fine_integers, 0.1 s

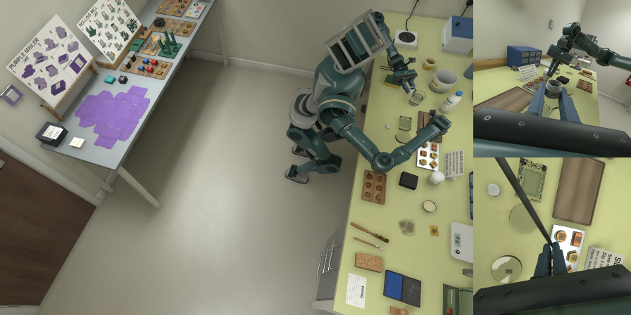R 509 -146 908, 13 29 -95, 88 40 24, 5. L 401 85 975, 43 -90 -6, -90 -43 0, 24. Base. Camera -57 -1132 2184, -22 42 -88, 94 32 -8
50913,-14586,90759,-16215,-25879,-4925,460,40118,8541,97523,15800,-9985,14914,2436,0,0,0

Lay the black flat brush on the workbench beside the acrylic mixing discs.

49915,-14731,90279,-15574,-27756,-4182,46,40099,8526,97517,15803,-9986,14917,12,7,17,0
